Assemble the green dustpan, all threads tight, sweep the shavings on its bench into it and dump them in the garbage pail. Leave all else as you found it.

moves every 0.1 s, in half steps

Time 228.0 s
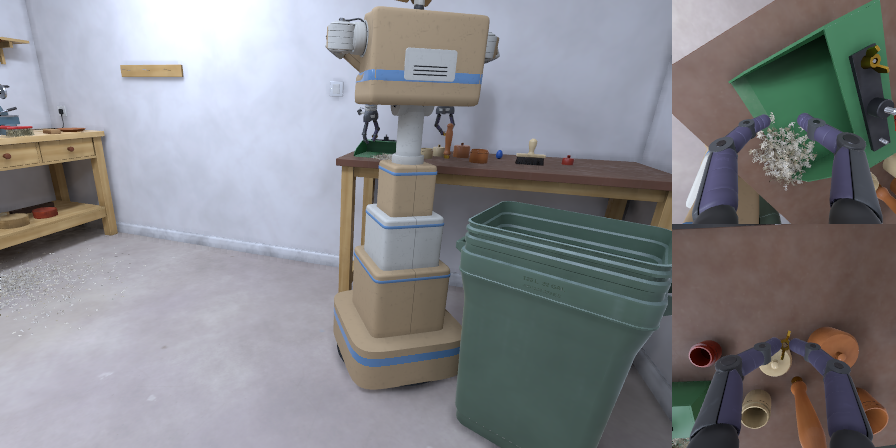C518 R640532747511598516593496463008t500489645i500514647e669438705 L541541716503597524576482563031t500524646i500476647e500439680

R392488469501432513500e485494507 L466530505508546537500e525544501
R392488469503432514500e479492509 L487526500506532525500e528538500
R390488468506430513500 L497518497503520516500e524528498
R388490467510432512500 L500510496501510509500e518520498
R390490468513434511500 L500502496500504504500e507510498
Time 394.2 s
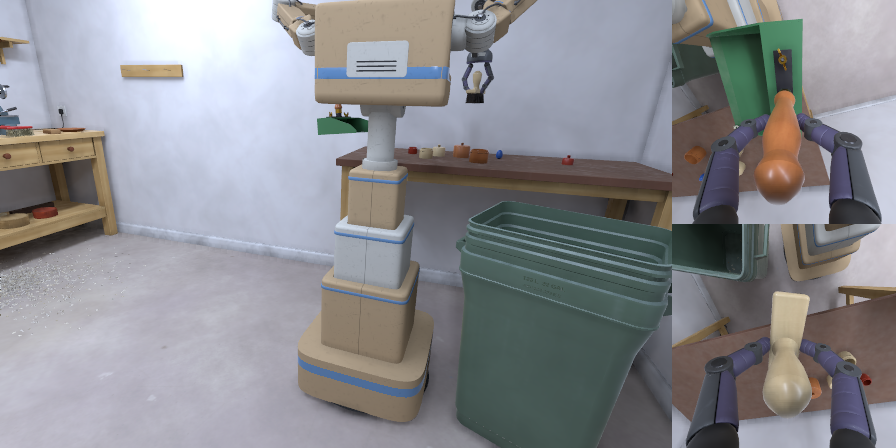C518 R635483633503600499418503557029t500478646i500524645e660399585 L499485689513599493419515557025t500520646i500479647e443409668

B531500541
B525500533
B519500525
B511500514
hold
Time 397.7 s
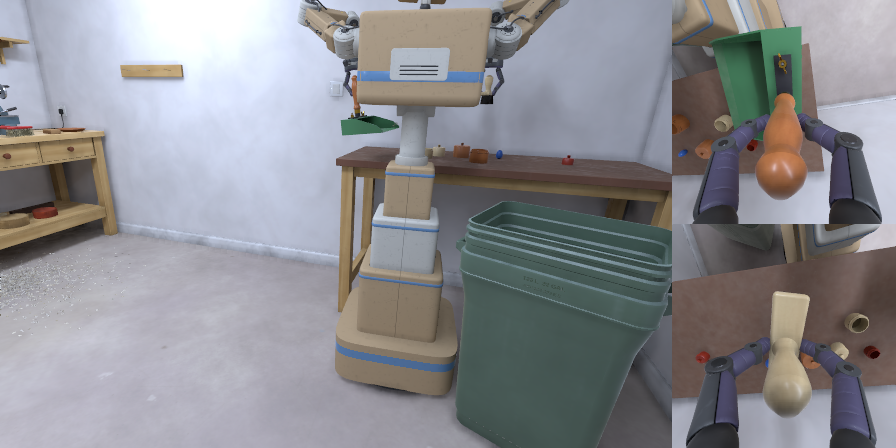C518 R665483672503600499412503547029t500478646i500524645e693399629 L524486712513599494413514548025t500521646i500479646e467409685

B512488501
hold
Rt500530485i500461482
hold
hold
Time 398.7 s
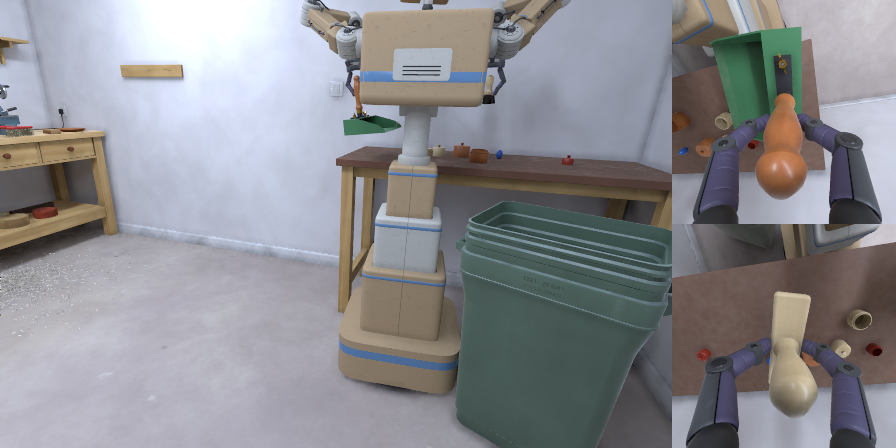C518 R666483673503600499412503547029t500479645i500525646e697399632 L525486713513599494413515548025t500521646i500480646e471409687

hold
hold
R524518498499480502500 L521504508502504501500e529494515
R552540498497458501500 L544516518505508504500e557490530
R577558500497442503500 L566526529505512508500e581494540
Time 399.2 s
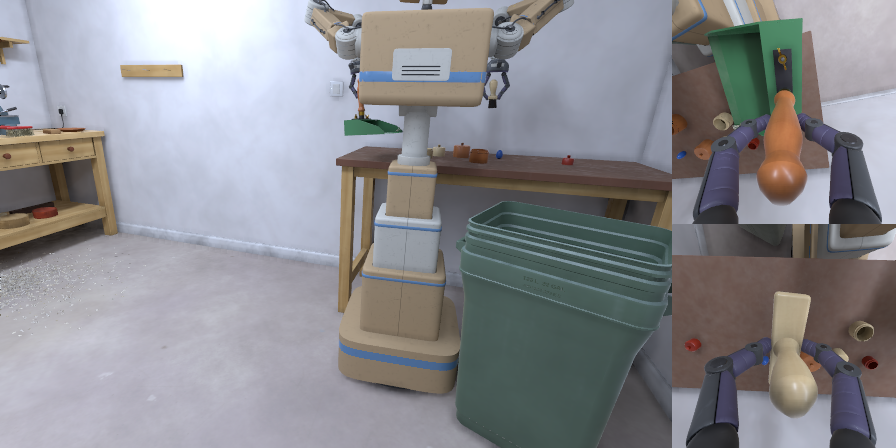C518 R673489673503600498404503527029t500479645i500525646e700402631 L531489717510599495415511552025t500521646i500480646e477408690

R589572501496430505500 L577532535507514509500e599500545
R594576500498426506500 L579536535509514510500e604508541
R594574498500424504500e535562492 L573536533509514510500e603514534
R594574498500422504500e534572495 L548534520506512507500e577518522
R590574499499422504500e525570503 L521528508505508504500e542516513
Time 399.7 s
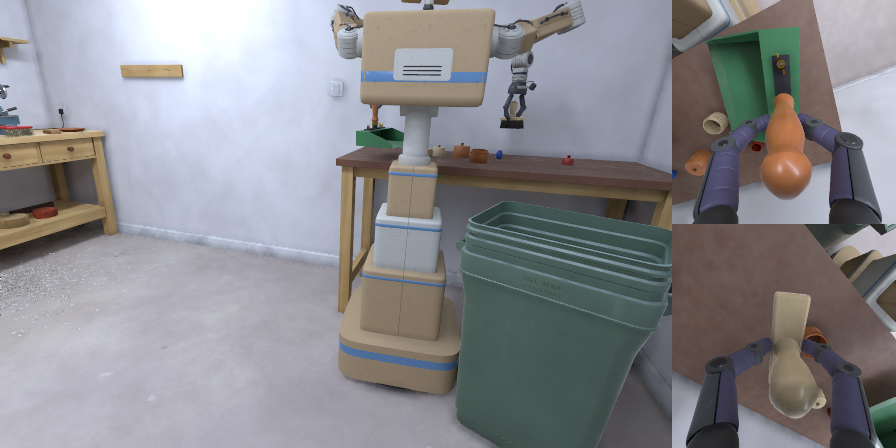C518 R699511674498600495409496458029t500479645i500525646e710418629 L548500726500600501422499562025t500521646i500480646e502410700

R589574501500422504500e518566509 L502518501504504501500e518514509
R591574502500422504500e512564515 L494510498t500474489i500542472e509510505
R591574502502424505500e505564521 L494500498501502498500
R587574502502426505500e497560531
R559560501503442503500e491554531
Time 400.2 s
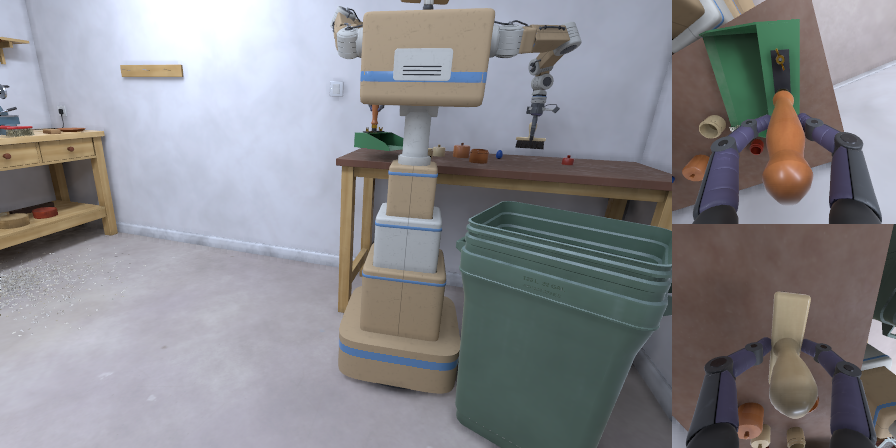C518 R723532675496600492458491410029t500479645i500525646e713435632 L548503726499600502423498564025t500522646i500480646e504412701

R527544501502460501500e493538525
R508528501502474501500e495528519
R498514499502486501500 L497494497500500500500
R496506499
hold
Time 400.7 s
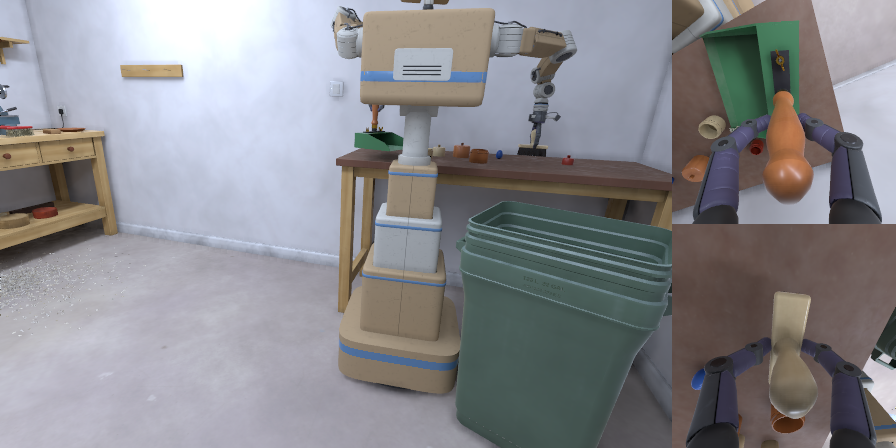C518 R725539675496600492474492404029t500479645i500525646e712442635 L549503726499600502423497564025t500522646i500480646e504412701

hold
hold
hold
hold
R494494498 L492494497
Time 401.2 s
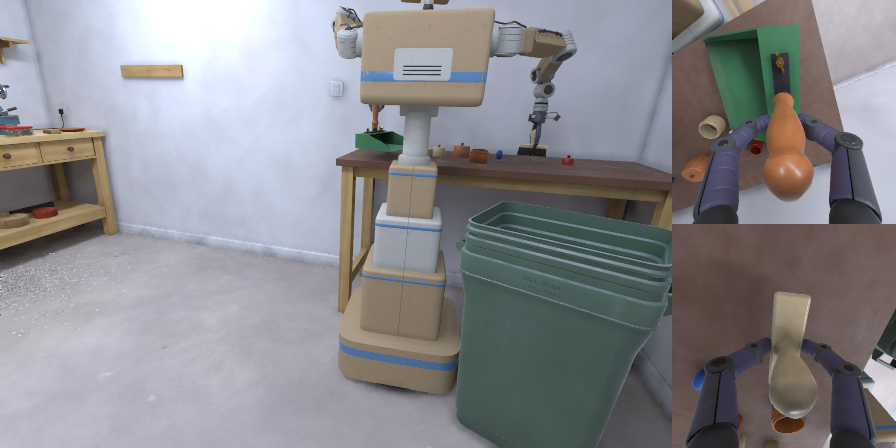C518 R725539675496600493473492404029t500479645i500525646e712442635 L549503726499600502423498564025t500522646i500480646e504412701

R492492497 L491496497
L492496497
hold
hold
hold
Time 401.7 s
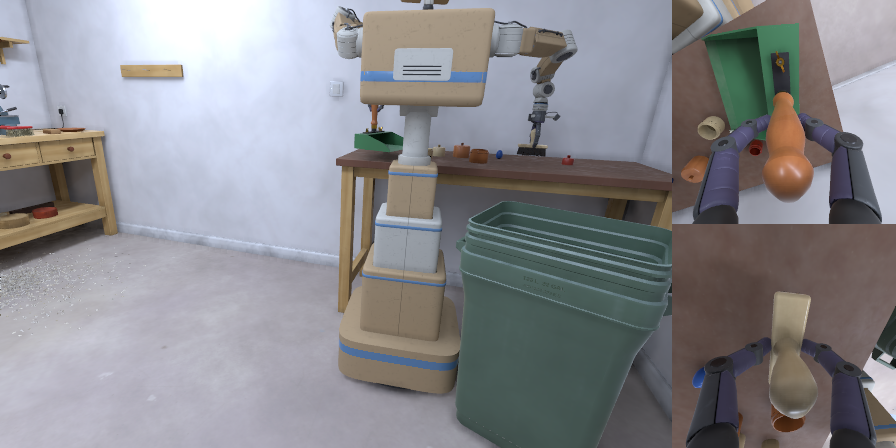C518 R725538675496600493473492404029t500479645i500525646e712442635 L548504726499600502423498564025t500522646i500480646e503412701

hold
hold
hold
hold
Rt500527487i500458479
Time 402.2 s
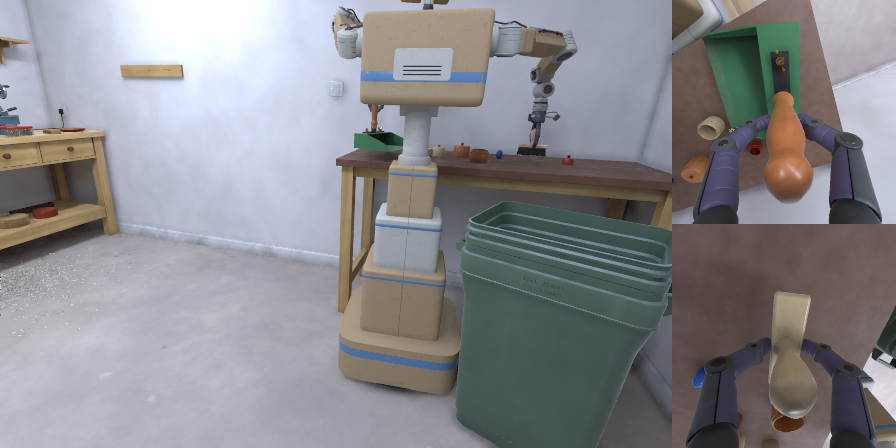C518 R725538675496600493473492404029t500479645i500525646e712442635 L548504726499600502423498564025t500522646i500480646e503412701

hold
hold
hold
R496506499 L496504499
R496518499 L496516499
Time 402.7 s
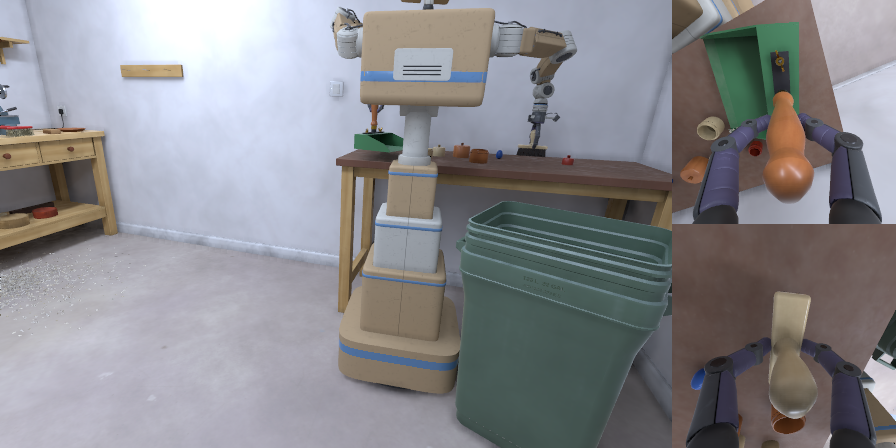C518 R725540675496600493473492404029t500479645i500525646e712442635 L548505726499600502423498564025t500522646i500480646e503412701

R496528499 L498526499
R496532499 L500530500
R498526499501498498500 L498524499
R496520499 L498518499
R496514499 L497512497
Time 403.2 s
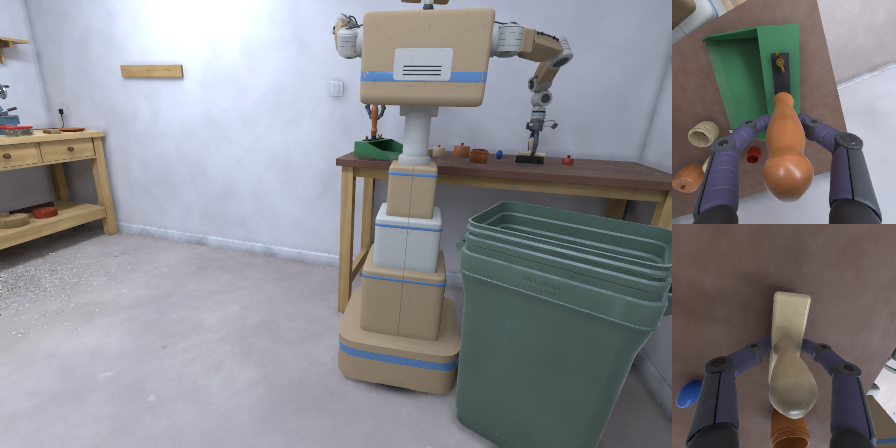C518 R725548676496600492474492404029t500479645i500525646e711447638 L548513726499600502423498564025t500522646i500480646e505418704

R496510499 L497506497
R497506497 L497502497
L499500497i500541473
R499502497 L499498497
hold
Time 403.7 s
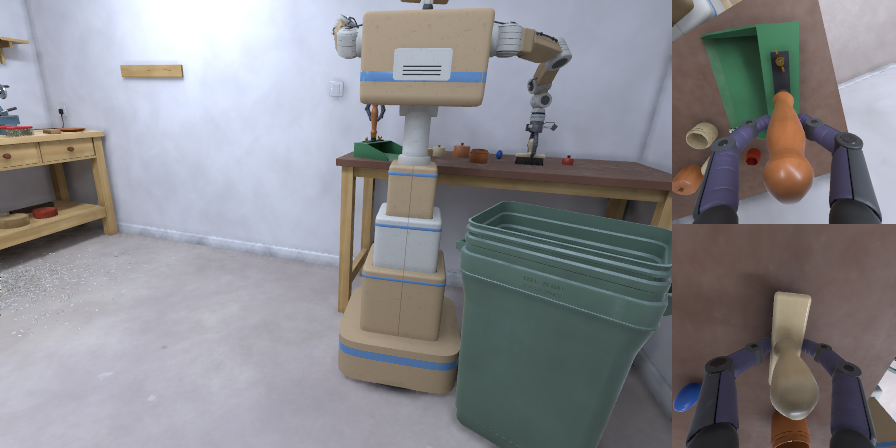C518 R725549676496600493474492404029t500480645i500525646e710448638 L548515726499600503423497564025t500522646i500480646e505419704

hold
R497504497t500521492i500467486 L498502499t500480492i500533482
Rt500507498i500488497 Lt500493498i500512496
Rt500499500i500501500 Lt500501500i500499500
Rt500497500i500503500 Lt500503500i500497500
Rt500495500i500504500 Lt500505500i500495500
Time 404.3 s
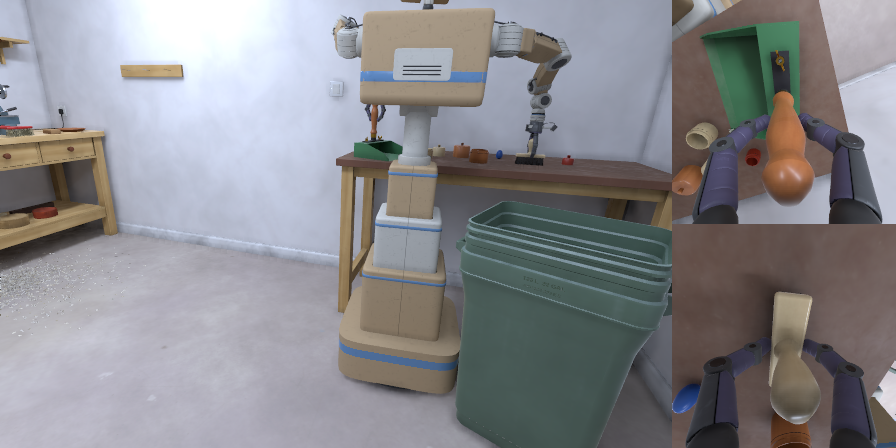C518 R725550676496600493474492404034t500477645i500528647e710449639 L548515727499600502423498564029t500524646i500478646e505419704

Rt500482500i500514500 L497498497t500517499i500483500
R497494497 Lt500516500i500483500
Rt500489500i500507500 Lt500510500i500488500
hold
hold
hold
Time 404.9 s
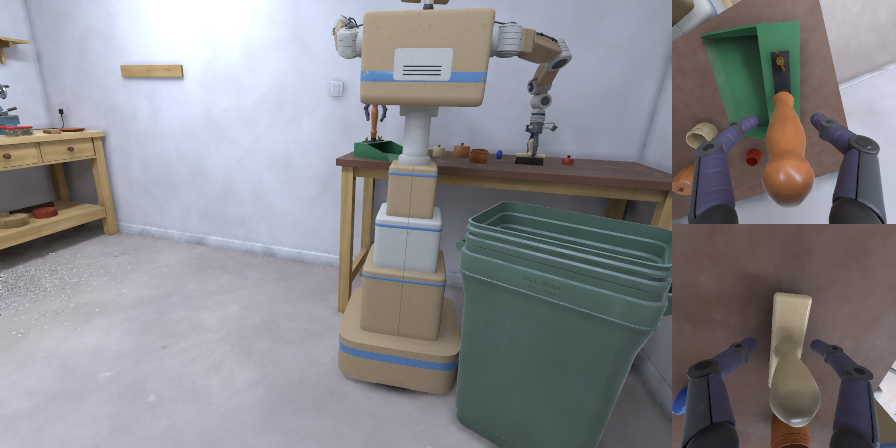C518 R725550676496600493474492404062t500461645i500539647e710449638 L548515726499600502423498564062t500540646i500461646e505419704

hold
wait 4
R496492499 L496492499
R496474499 L497456497
R497450497e507484492 L499420497
R497428497 L497404497e503442474
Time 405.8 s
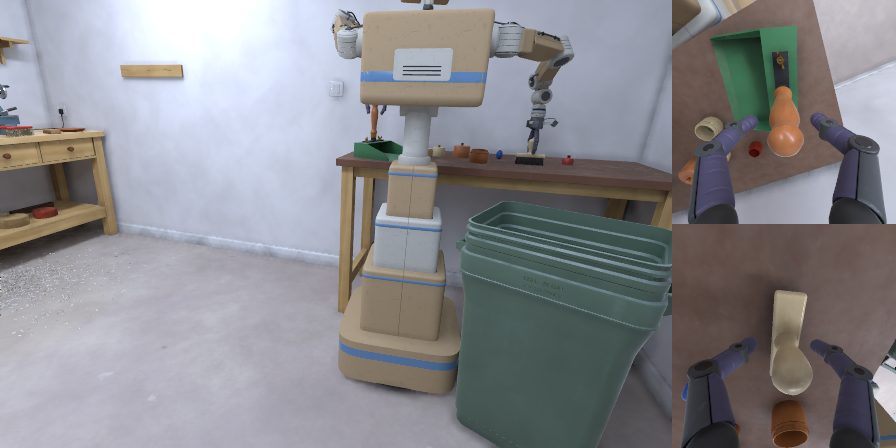C518 R725543676497600493474492404062t500461645i500539647e711446637 L548504726499600502423498564062t500540646i500461646e504414702

R497414497 L497404497
R496408499 L497426497
R496410499 L496450499
R496430499 L497470501
R496452499 L498484499
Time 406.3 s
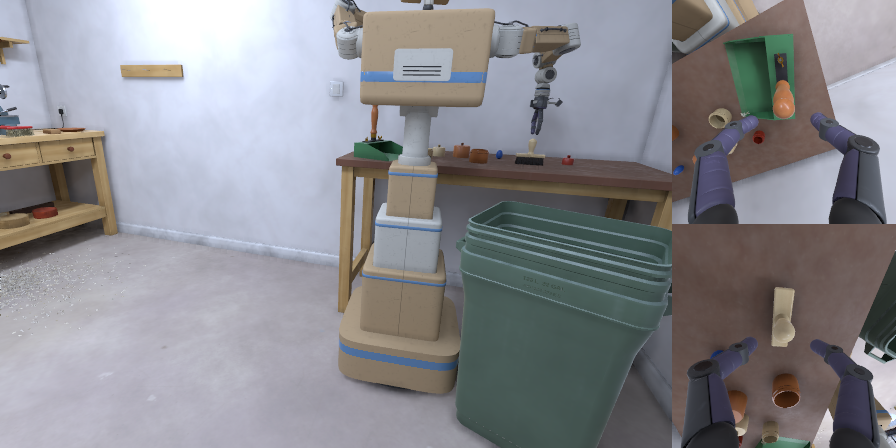C518 R725522676497600493474493404062t500461645i500539647e713436632 L548489727499600502423498564062t500540646i500461646e503404697

R497470497e495482509 L497492497
R497482497e495484509
Re494490511
hold
hold
hold
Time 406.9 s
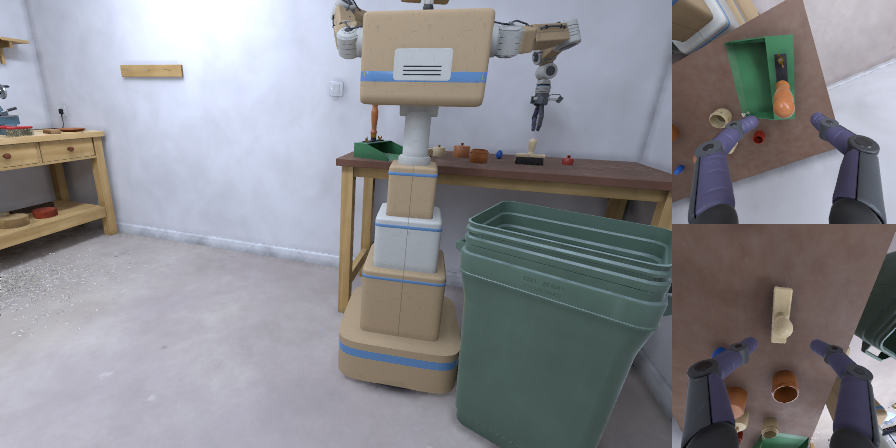C518 R725520676496600493474492404062t500461645i500539647e713432632 L548489726499600502423498564062t500540646i500461646e503404696

R488462493t500488501i500511500e496478499 L499460497t500511500i500488500
R476426489e495452490 L499426497e518454468
R474414484t500491500e492446486 L497430497i500490500e521454467
R474418484e488448491 L495452496
R480438491e485456499 L496472499
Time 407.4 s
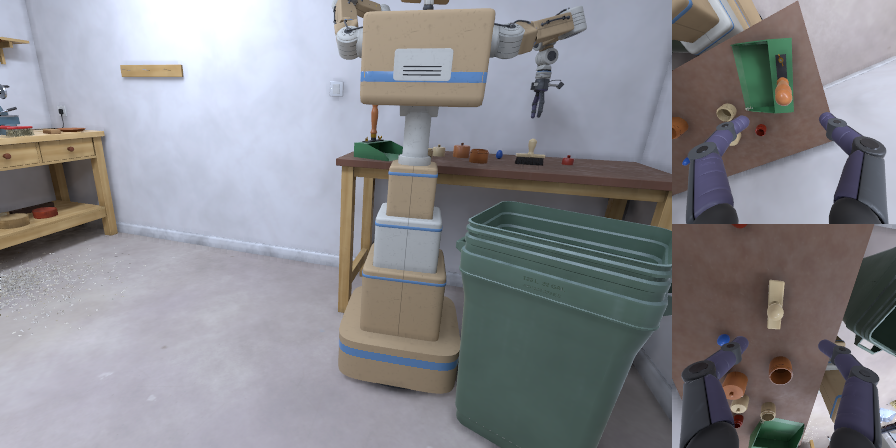C518 R720503673497600493474493404084t500449646i500550647e712422627 L548475726499600502423498564084t500550646i500450646e505395690

R485458494e488468504 L497486501
R491472497e492482505
R493484495e493488508 L497496497
R495492496
hold
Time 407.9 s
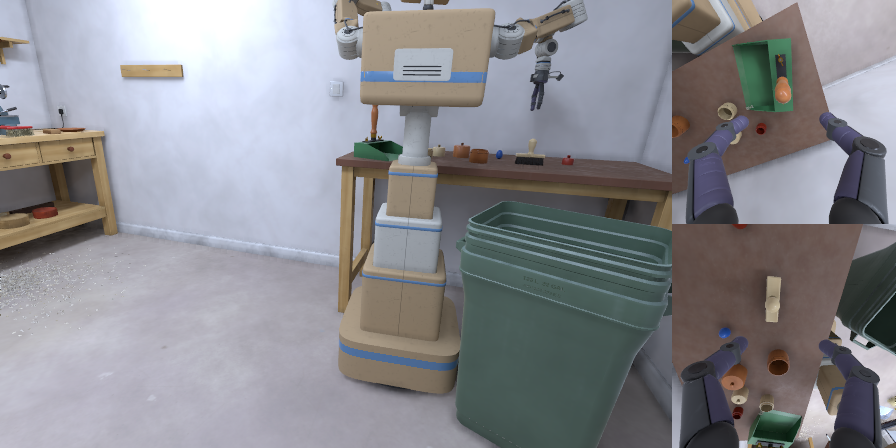C518 R718497673496600493474492404084t500449646i500550647e710416626 L548473726499600502423498564084t500550646i500450646e506394689

hold
hold
hold
hold
hold
